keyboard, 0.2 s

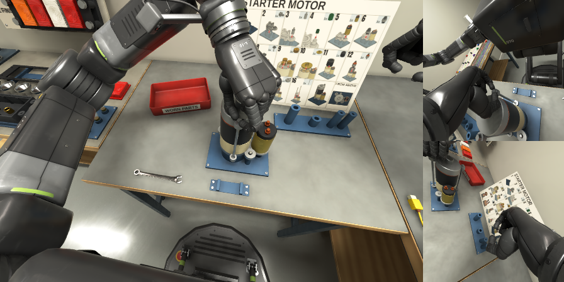R 344 204 265, 0 100 0, -63 0 78, 8, tips 17 30 106, 18 64 108, 6 43 74, -10 41 66, -21 39 60. L 49 248 198, 6 99 -10, -52 12 85, 1, tips 19 -34 106, 19 -57 108, 6 -44 65, -10 -42 58, -21 -41 53. Base. Camera 1266, -2 84 54, 100 3 0

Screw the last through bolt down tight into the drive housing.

L> r1 z2 thumb 0 2 1 index -1 -3 0
